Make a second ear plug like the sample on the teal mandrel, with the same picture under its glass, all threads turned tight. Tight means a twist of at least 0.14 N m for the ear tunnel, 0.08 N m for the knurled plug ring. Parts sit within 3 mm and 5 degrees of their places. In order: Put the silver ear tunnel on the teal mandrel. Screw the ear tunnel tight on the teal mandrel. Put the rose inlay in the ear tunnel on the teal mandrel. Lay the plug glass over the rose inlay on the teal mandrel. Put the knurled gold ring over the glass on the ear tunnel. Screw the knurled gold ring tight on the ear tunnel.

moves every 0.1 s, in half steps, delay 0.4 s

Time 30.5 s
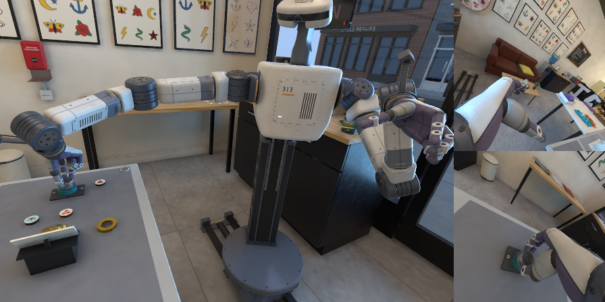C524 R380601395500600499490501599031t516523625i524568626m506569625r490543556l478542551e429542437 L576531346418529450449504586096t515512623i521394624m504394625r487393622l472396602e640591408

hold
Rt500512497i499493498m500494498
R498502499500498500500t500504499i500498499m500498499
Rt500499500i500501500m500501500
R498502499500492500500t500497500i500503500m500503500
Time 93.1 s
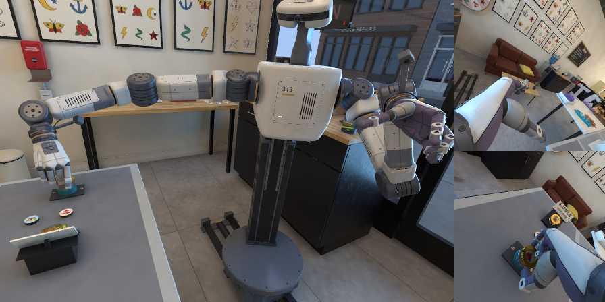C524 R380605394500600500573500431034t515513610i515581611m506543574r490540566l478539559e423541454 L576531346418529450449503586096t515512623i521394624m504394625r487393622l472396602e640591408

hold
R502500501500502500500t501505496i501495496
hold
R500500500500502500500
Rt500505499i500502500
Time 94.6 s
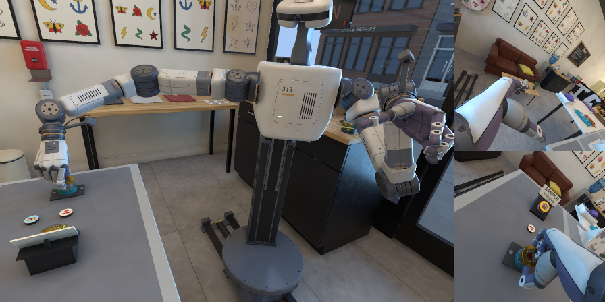C524 R380605395500600501526501403025t516519607i517575607m506543569r490540562l479540556e422532474 L576531346418528450449504586096t515512623i521394624m504394625r487393622l472396602e640591408

R500500500500560500500
R502500501500558500500
R502500501500556500500m500501498r499501499l500501499
R500500500500556500500
R500500500500564500500e498510495
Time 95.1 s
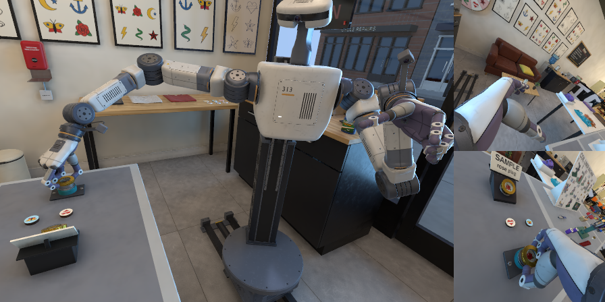C524 R380605395500600501462501408025t516519607i516575607m506543565r490541558l479541552e423524484 L576531346418529450449504586096t515512623i521394624m504394625r487393622l472396602e640591408

R500500500500576500500t502506499m500501499r500501499
R501498498499586502500
R501498498499600502500
R501498498500606500500
R498500499500612500500
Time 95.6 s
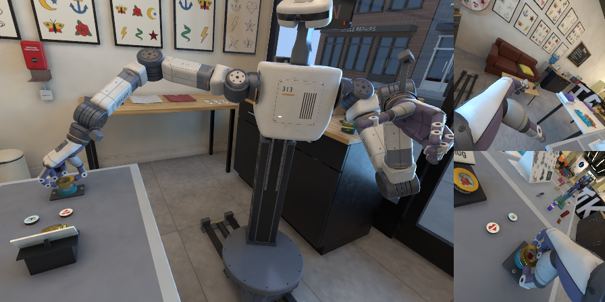C524 R380605395501600500419501441026t516519607i516576607m506545563r490542557l478542552e423523482 L576531346418529450449504586096t515512623i521394624m504394625r487393622l472396602e640591408

R498500499502614501500
R501498498502614501500e506564404
R501500498503614499500
R501498498501616498500
R500500500501614498500
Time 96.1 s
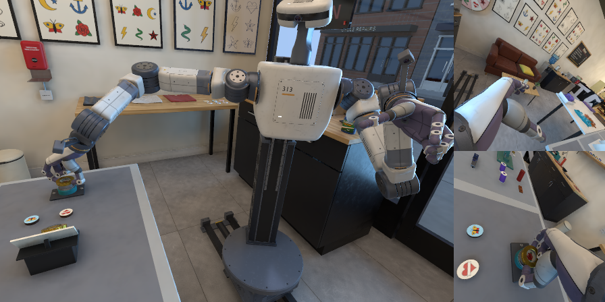C524 R380605395500600499404500529027t516519607i516575607m506545562r490542556l478542551e422536467 L576531346418529450449504586096t515512623i521394624m504394625r487393622l472396602e640591408

R501500498503600499500
R503500499503586499500
R503500499501574498500e537498411
R502498501501544498500
R500496500501518498500
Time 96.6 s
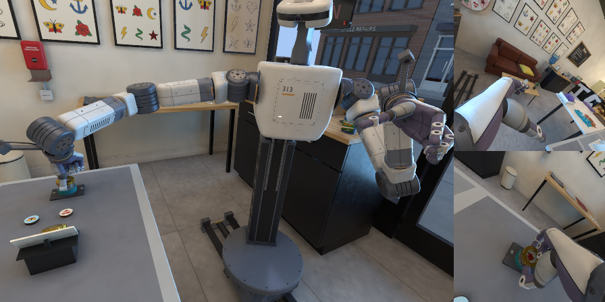C524 R380605395499600500470500595026t516519607i516575608m506545562r490542556l478542551e428548442 L576531346418529450449504586096t515512623i521394624m504394625r487393622l472396602e640591408

hold
hold
Rt501506498l500500499
Rt500503499i500497499
Rt500499500i500501500l500500501
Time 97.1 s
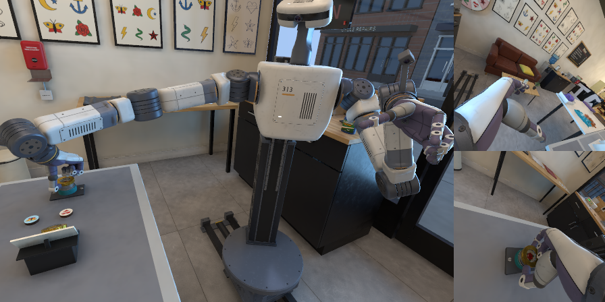C524 R380605395500600500504500600026t516519607i516575608m506545562r490542556l478542551e433547430 L576531346418529450449504586096t515512623i521394624m504394625r487393622l472396602e640591408

R500498500500498500500t499498501i500502500l500500501
R500500500500492500500t499496503i499504503
R500500500498466499500t499496503
R500500500498438499500m500499502r500499502l501500501
R501500503500418500500t500498501i500501501m500499506r500497503l500500503
R501500503500404500500r500498506l501498504
R502500501500394500500m500500506r500499504l500499503
R502500501500388500500m500500506r500500503l501498503
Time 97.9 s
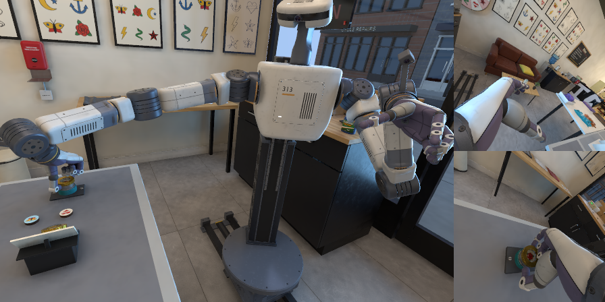C524 R380605394500600500488500599033t515514610i515580610m506545562r490542556l478542552e429547438 L576531346418529450449504586096t515512623i521394624m504394625r487393622l472396602e640591408

R502500501500388500500m500499505r500500502l501499503
R500498500501386498500r500500502l501499503
R500498500499386497500r500500502
R500500500499388497500m500500501r500500502e503446584
R500500500498392499500
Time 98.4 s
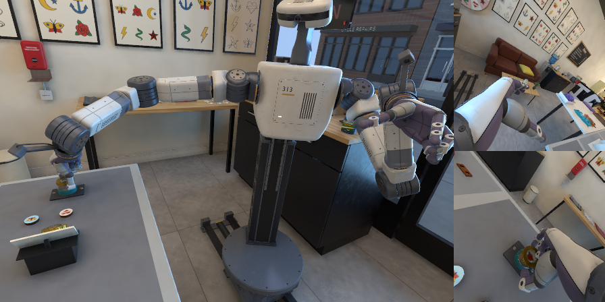C524 R380605395499600500415499553034t515513610i515581611m506544572r490540562l478539557e422538463 L576531346418528450449504586096t515512623i521394624m504394625r487393622l472396602e640591408

R501500498498402499500
R500500500498410499500e508462531
R498500499498422499500
R494498498498434499500e503480503
R495498496498444499500
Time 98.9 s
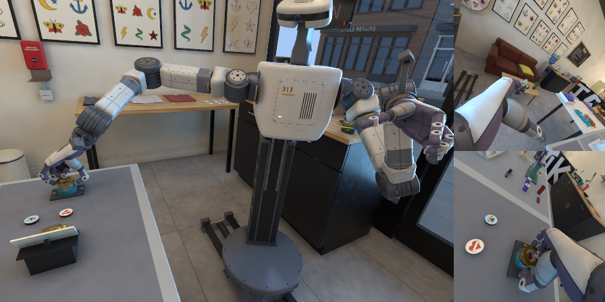C524 R380605395500600501409500458034t515513610i515581611m506543574r490540565l479539559e423526482 L576531346418528450449504586096t515512623i521394624m504394625r487393622l472396602e640592408

R496498499498446499500
R498500499498444499500
R498500499500442500500
R501500498500440500500
R501500498500436500500
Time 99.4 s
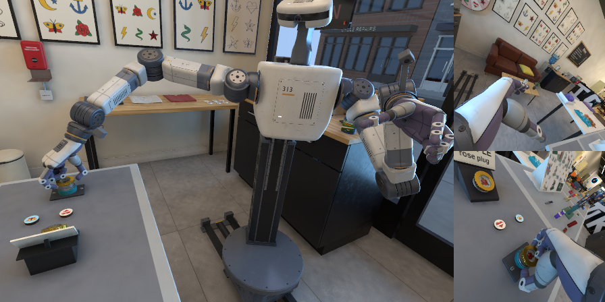C524 R380605395500600501450501413034t515513610i515581611m506543574r490540565l479539559e423522484 L576531346418528450449504586096t515512623i521394624m504394625r487393622l472396602e640591408

R501500498500422500500
R501500498500408500500
R501500498498404499500
R501502498500412500500
R501502498500420500500
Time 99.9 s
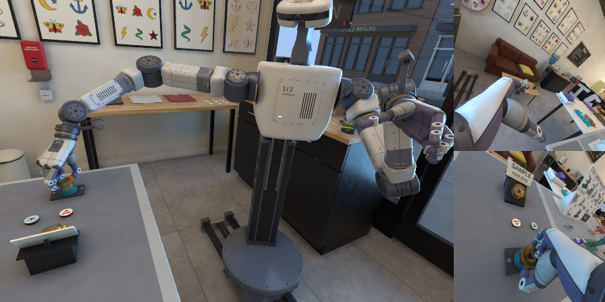C524 R380605395500600501501501400034t515513610i515581611m506543574r490540565l479539559e422530479 L576531346418529450449504586096t515512623i521394624m504394625r487393622l472396602e640591408

R502500501502448501500
R502500501502478501500
hold
hold
hold
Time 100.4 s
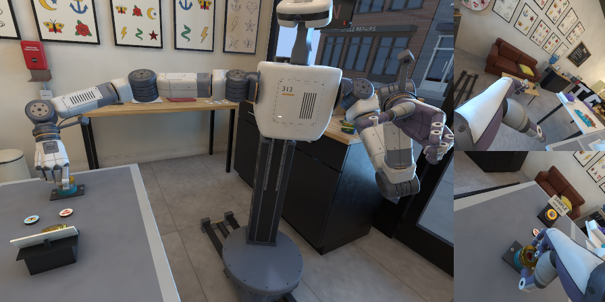C524 R380605394500600499570499428034t515513610i515581611m506543574r490540565l479539559e423540455 L576531346418529450449504586096t515512623i521394624m504394625r487393622l472396602e640591408

R500502500t501505496i501495496
hold
R499500502500502500500i501496497
Rt500499500i501495500
R500500500500502500500t500502499i500498499
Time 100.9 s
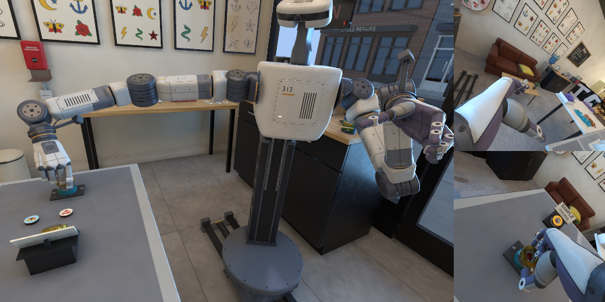C524 R380605395500600500573500432034t515513610i515581611m506543574r490540565l479539559e423541454 L576531346418529450449504586096t515512623i521394624m504394625r487393622l472396602e640591408

R500500500500508500500t500505499i500496499m500500498r500501499l500501499
R497500501500534500500t500508498i500495498m500500497r500500497l501500497
R499500502500562500500m500500497r500500497l501500497
R501498503500584500500i501494499m500500497r500500497l501500497
R501498503500594500500m500500497r500500497
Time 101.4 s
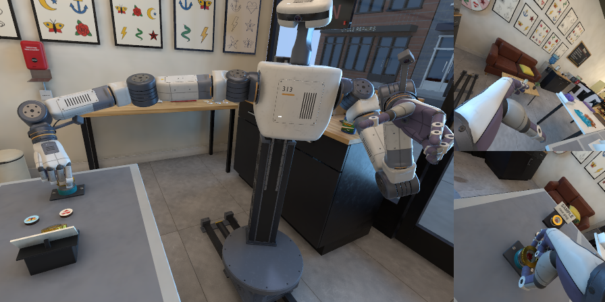C524 R380605395500600500572500430027t516517607i516576607m506543574r490540565l479539559e423540456 L576531346418529450449504586096t515512623i521394624m504394625r487393622l472396602e640591408

R500500500500596500500t501506499m500500497r500500497l500500498
R500500500497584501500i501493498m500500497r500500497l500500498e507464560
R500500500497570501500
R500500500500566500500m500500497r500501498l500501498
R500500500500562500500
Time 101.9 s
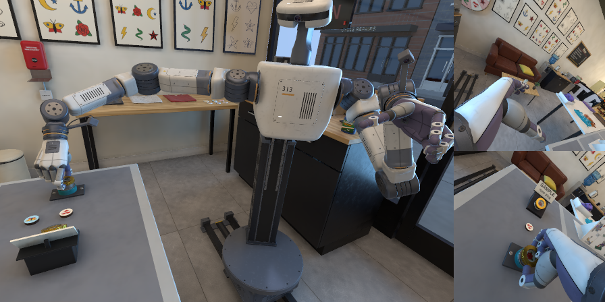C524 R380605395500600501516501401025t516519606i516576607m506543569r490540561l479539555e422530478 L576531346418529450449504586096t515512623i521394624m504394625r487393622l472396602e640591408

R502498501500558500500m500500497
R502498501500554500500m500501498r500501499l500501499
R502500501500554500500
R502500501500562500500e498508495
R500500500500576500500m500501499r499501499l500501499e495530496
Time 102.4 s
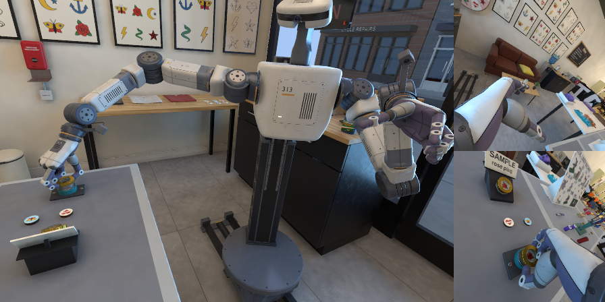C524 R380605395500600501457501410025t516519606i517575607m506543565r490541558l479540552e423521483 L576531346418529450449504586096t515512623i521394624m504394625r487393622l472396602e640592408

R501500498499586502500
R500500500499596502500
R500500500500608500500
R498500499500614500500
R501500498502616501500
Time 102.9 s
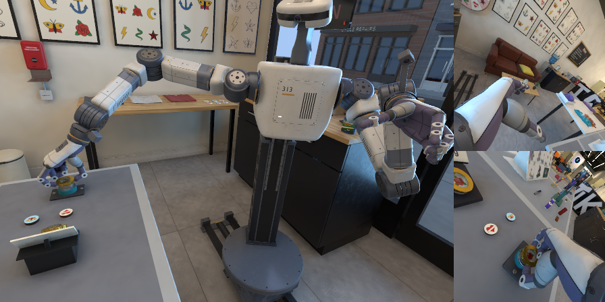C524 R380605395501600500416501446026t516519606i516576607m506545563r490542556l478542551e423524481 L576531346418529450449504586096t515512623i521394624m504394625r487393622l472396602e640591408

R500500500503616499500
R500500500503616499500e514558399
R500500500503614499500
R501498498503612499500
R502500501501602496500
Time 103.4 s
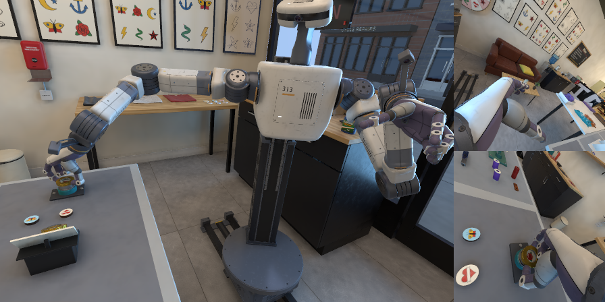C524 R380605395499600499407500537026t516519607i516575607m506545562r490542556l478542551e422539463 L576531346418529450449504586096t515512623i521394624m504394625r487393622l472396602e640591408

R502500501501590498500e536516404
R503500499501576498500
R503498499501546498500
R503498499501518498500
R500500500501504498500
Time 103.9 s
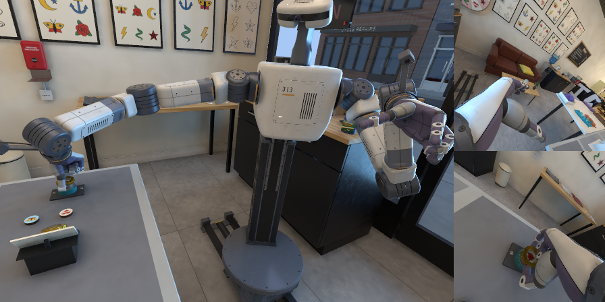C524 R380605395499600499476500597026t515519607i516575607m506545562r490542556l478542551e429548438 L576531346418529450449504586096t515512623i521394624m504394625r487393622l472396602e640591408

hold
hold
Rt503506499r500501500
Rt501503500i500497500
Rt499500500i500501500r500499500
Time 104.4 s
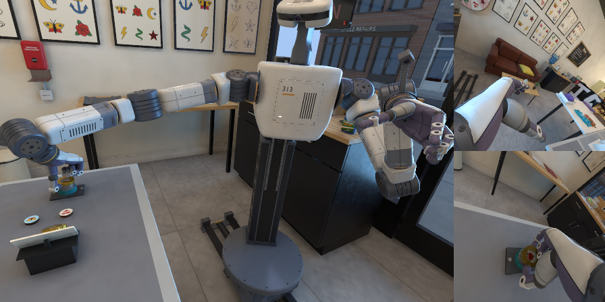C524 R380605395500600500504500600026t515519607i516575607m506545562r490542556l478542551e433548431 L576531346418529450449504586096t515512623i521394624m504394625r487393622l472396602e640591408

R500498500500498500500t498498501i500502500r500499500
R500500500500492500500t499495502i500504502
R500500500500466500500t499495503i499503503
R500500500500438500500m500499502r500500501l500499501
R501500503501418498500t500499501m500499506r500499504e462478584
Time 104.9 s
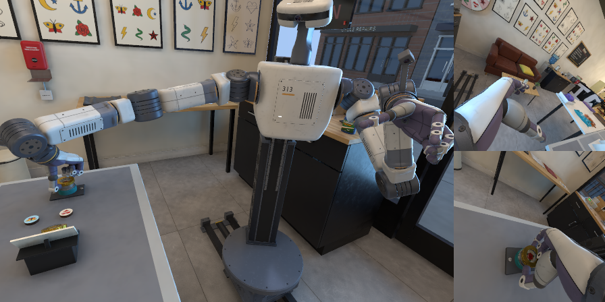C524 R380605395500600500504500600028t515518607i516577608m506545562r490542556l478542551e433548431 L576531346418528450449504586096t515512623i521394624m504394625r487393622l472396602e640591408

R501500503501404498500i500501501l501498505
R501500503500394500500t501500500m500500506r500499507l501499503
R502500501500388500500m500500506l501499506
R502498501499390497500r500500504
R501498498499390497500m500500503r500500502l500499504
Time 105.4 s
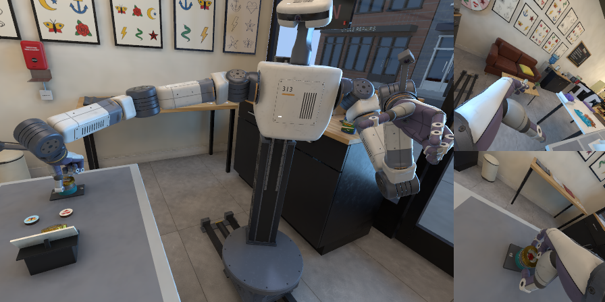C524 R380605395500600500458500591034t514513610i515580611m506544567r490541559l478541552e425545448 L576531346418529450449504586096t515512623i521394624m504394625r487393622l472396602e640592408

R500500500498388499500
R500500500498388499500r500500501
R500498500498390499500
R501498498498402499500
R500500500498410499500
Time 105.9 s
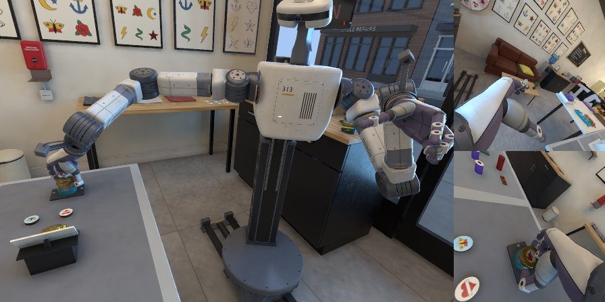C524 R380605395500600501401500515035t515513610i515581611m506544574r490540565l478539559e422532472 L576531346418528450449504586096t515512623i521394624m504394625r487393622l472396602e640591408

R498500499498422499500e505472515
R494500498498434499500
R494498498498444499500
R496500499498446499500
R498500499500444500500
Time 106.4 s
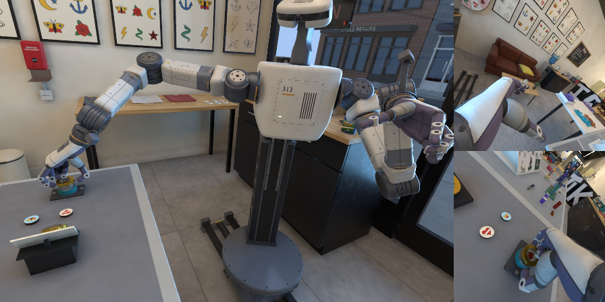C524 R381605395500600501426501433035t515513610i515581611m506544574r490540566l478539560e423522483 L576531346418528450449504586096t515512623i521394624m504394625r487393622l472396602e640591408

R501500498500442500500
R501500498500440500500
R501500498500436500500
R501500498500422500500
R501500498498408499500
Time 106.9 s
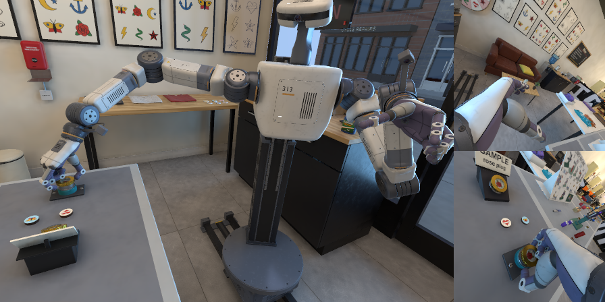C524 R380605395500600501468501405035t515513610i515581611m506544574r490540566l478539560e423525483 L576531346418529450449504586096t515512623i521394624m504394625r487393622l472396602e640591409

R501500498498406499500
R499500497500412500500
R501500498502420501500
R502500501502446501500
hold
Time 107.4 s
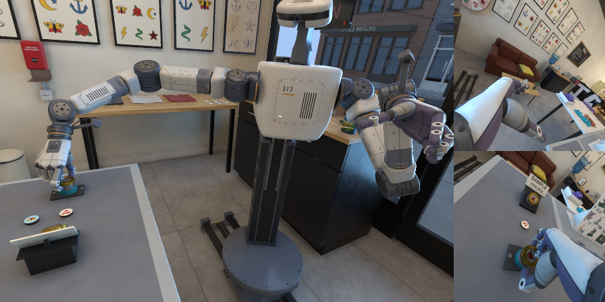C524 R380605395500600500534500406035t515513610i515581611m506544574r490540566l478539560e422535470 L576531346418529450449504586096t515512623i521394624m504394625r487393622l472396602e640591409

hold
R499502504500500500500
R500502500
hold
Rt501505496i501495496
